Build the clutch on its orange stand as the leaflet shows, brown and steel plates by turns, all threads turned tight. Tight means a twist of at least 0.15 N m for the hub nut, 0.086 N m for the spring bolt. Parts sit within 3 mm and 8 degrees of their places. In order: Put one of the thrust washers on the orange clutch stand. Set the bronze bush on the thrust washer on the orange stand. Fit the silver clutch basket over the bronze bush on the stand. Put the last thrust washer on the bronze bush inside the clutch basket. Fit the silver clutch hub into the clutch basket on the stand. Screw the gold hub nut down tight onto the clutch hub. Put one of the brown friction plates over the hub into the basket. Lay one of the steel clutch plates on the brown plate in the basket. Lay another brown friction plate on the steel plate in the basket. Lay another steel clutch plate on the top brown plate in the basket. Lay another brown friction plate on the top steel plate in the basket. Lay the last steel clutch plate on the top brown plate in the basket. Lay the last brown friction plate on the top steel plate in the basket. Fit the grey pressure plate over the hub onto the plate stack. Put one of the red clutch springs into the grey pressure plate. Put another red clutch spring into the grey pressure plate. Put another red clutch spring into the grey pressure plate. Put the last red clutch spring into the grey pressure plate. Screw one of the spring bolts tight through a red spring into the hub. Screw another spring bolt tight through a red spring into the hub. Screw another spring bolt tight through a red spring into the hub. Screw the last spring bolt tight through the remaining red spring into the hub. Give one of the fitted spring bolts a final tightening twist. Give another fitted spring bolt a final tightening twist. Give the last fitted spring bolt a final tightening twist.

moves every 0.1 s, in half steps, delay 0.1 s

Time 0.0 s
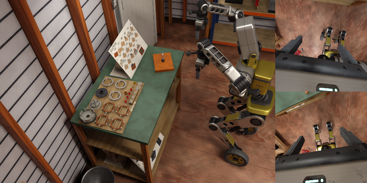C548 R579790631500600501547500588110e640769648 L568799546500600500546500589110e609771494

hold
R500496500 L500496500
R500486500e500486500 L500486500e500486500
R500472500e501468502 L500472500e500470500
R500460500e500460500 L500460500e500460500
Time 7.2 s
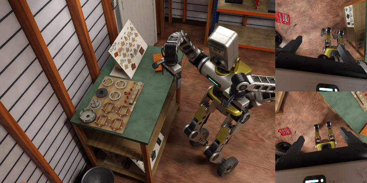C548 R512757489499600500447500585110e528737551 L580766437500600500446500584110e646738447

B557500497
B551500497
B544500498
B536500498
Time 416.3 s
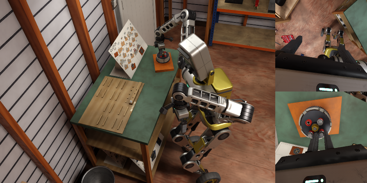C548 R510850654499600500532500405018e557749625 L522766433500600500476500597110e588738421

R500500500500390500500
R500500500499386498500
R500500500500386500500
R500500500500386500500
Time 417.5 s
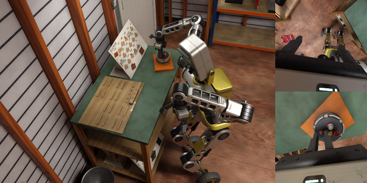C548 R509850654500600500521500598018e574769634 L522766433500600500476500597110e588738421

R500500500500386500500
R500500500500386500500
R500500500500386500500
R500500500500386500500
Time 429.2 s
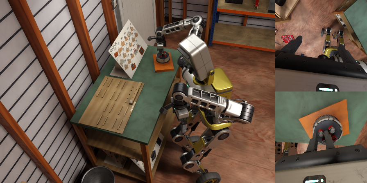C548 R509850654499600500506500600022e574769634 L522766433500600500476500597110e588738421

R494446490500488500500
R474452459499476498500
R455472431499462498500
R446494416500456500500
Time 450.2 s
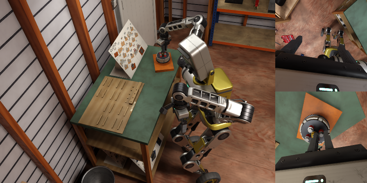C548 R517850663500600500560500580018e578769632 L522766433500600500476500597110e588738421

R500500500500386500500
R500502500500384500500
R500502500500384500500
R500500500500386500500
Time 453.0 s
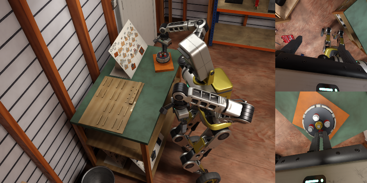C548 R517850663500600500445500583011e580775634 L522766433500600500476500597110e588738421

R500500500501616497500
R500500500501616497500
R500500500500614500500
R500500500500614500500
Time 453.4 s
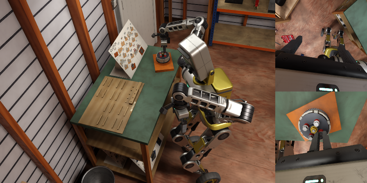C548 R517850663500600500529500596011e578770633 L522766433500600500476500597110e588738421

R500500500500614500500e490478494
R500500500500614500500
R500500500502614499500
R500500500502614499500
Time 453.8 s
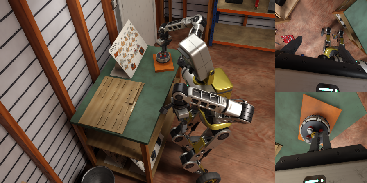C548 R518850663500600500592500540011e574764631 L522766433500600500476500597110e588738421

R500498500500614500500
R500498500500616500500
R500498500500616500500
R498498501500614500500
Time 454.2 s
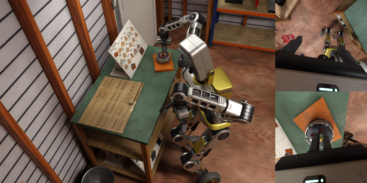C548 R518850663500600500589500455011e569758629 L522766433500600500476500597110e588738421

R498498501502614499500
R498498501502614499500
R498498501503614501500
R498498501501596502500
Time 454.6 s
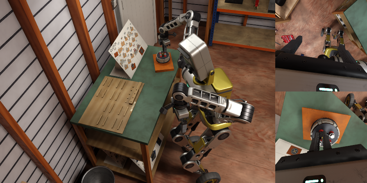C548 R518851663500600500523500403011e561751627 L522766433500600500476500597110e588738421

R498498501500552500500
hold
hold
R498498501501498502510
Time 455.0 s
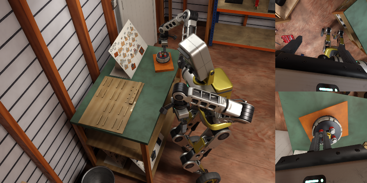C548 R518851663500600500500500400011e559750626 L522766433500600500476500597110e588738421

R498498501501498502507
R500500500500496500500
R502500499499460498500
R502500499499414498500
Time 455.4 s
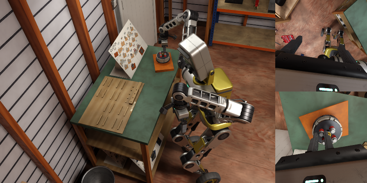C548 R517850663500600500512500401018e561751626 L522766433500600500476500597110e588738421

R500502500500390500500
R500502500500386500500
R500500500500386500500
R500500500500386500500
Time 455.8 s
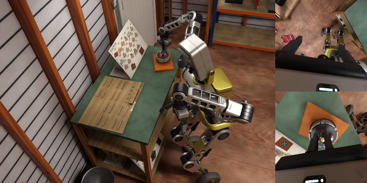C548 R517850663500600500583500444018e569758629 L522766433500600500476500597110e588738421

R500500500500386500500
R500500500499386498500
R502500499499386498500
R500500500498386501500
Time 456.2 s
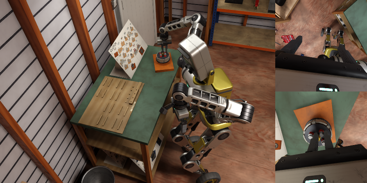C548 R517850663500600500596500527018e574764631 L522766433500600500476500597110e588738421

R500500500498386501500
R500500500500386500500
R500500500500386500500
R500500500500386500500
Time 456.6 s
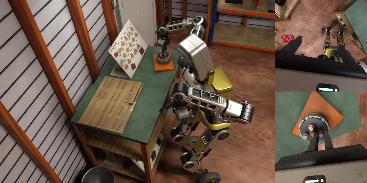C548 R517850663500600500541500591018e578771633 L522766433500600500476500597110e588738421

R500500500500386500500
R501502497500384500500
R499500498500384500500
R500500500500386500500
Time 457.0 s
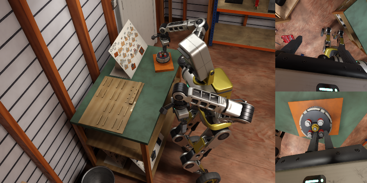C548 R517850663500600500456500590018e580775634 L522766433500600500476500597110e588738421

R500500500500386500500
R500500500500386500500
R500500500498386501500
R500500500500386500500
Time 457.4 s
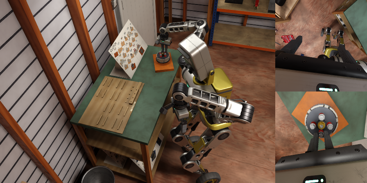C548 R517850663500600500403500525018e582779634 L522766433500600500476500597110e588738421

R500500500500386500500
R500500500500388500500
R501500502500424500500
R500500500500470500500
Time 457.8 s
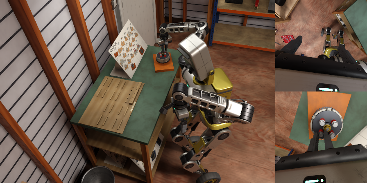C548 R518850663500600500412500452018e582782635 L522766433500600500476500597110e588738421

hold
hold
R500500500500500500489
hold
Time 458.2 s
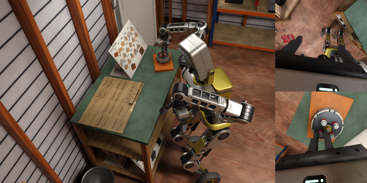C548 R518850663500600501414501449011e582782635 L522766433500600500476500597110e588738421

hold
hold
R500500500500504500496
R500500500500540500500
R500500500500586500500
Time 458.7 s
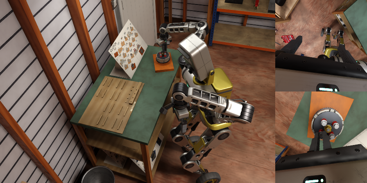C548 R518850663500600500408500461011e582781635 L522766433500600500476500597110e588738421

R500500500500608500500
R500500500500614500500e497490499
R500500500500616500500
R500500500500614500500
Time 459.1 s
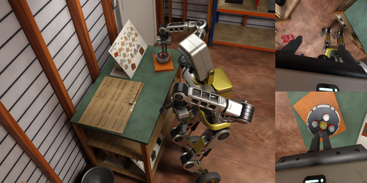C548 R518850663500600500410500543011e581778634 L522766433500600500476500597110e588738421

R500500500502614499500
R500500500502614499500
R500500500500614500500
R500500500500616500500
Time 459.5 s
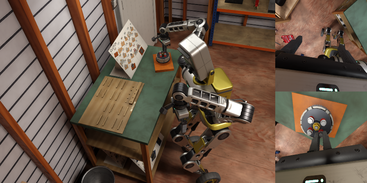C548 R518850663500600500474500597011e580774633 L522766433500600500476500597110e588738421

R500500500500616500500
R500500500500614500500
R500498500500614500500
R500498500500614500500
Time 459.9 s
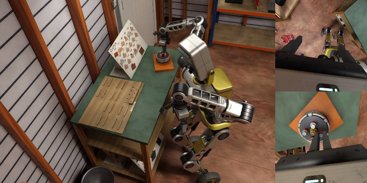C548 R518850663500600500558500582011e577768632 L522766433500600500476500597110e588738421

R500498500500614500500
R500498500502614499500e484480496
R500498500502614499500
R500498500500614500500
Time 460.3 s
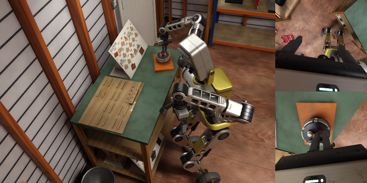C548 R518850663500600500600500509011e574763631 L522766433500600500476500597110e588738421

R500498500500616500500
R498498501500616500500
R498498501500614500500
R498498501500614500500
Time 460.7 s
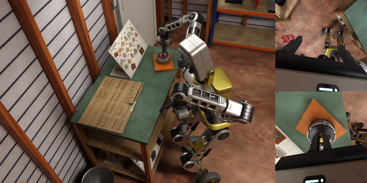C548 R518851663500600500570500429011e568757629 L522766433500600500476500597110e588738421

R498498501502614499500
R498498501502610499500
R499498503503574501500
R499498503501530502500
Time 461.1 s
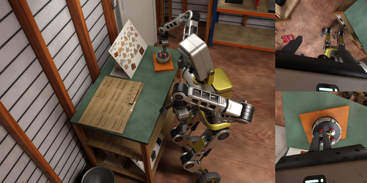C548 R518851663500600500503500400011e561751627 L522766433500600500476500597110e588738421

hold
hold
R498498501500498500510
R498498501500498500507
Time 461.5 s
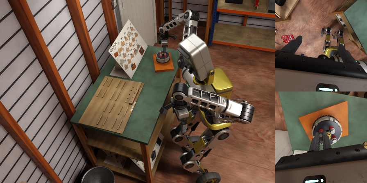C548 R518851663500600500500500400016e561751627 L522766433500600500476500597110e588738421

hold
hold
R502500499500490500500
R502500499500470500500
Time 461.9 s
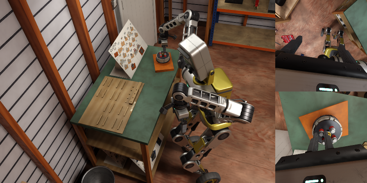C548 R517850663500600500503500400018e561751627 L522766433500600500476500597110e588738421

R500502500500444500500
R500502500500412500500
R500500500500392500500e528524509
R502500499500386500500
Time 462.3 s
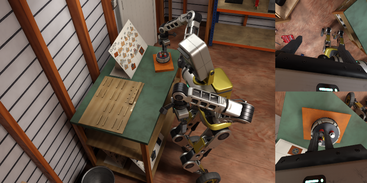C548 R517850663500600500560500420018e567756629 L522766433500600500476500597110e588738421

R500500500500384500500
R500500500500384500500
R500500500499384498500
R502502499499384498500
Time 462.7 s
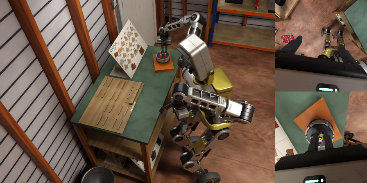C548 R517850663500600500600500496018e573763631 L522766433500600500476500597110e588738421

R500502500500384500500
R500500500500384500500
R500500500500384500500
R500500500500384500500
